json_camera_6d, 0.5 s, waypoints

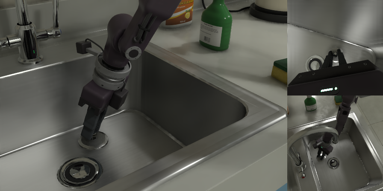R -118 76 752, -32 74 59, 40 -45 80, 20. Camera 472, 0 -87 -50
{"arm": {"position": [-0.118, 0.076, 0.752], "rotation": [-0.856, -0.494, 0.150, 0.401, -0.455, 0.795], "gripper": 0.020}}

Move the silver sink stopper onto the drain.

{"arm": {"position": [-0.118, 0.065, 0.742], "rotation": [-0.856, -0.495, 0.150, 0.403, -0.455, 0.794], "gripper": 0.000}}
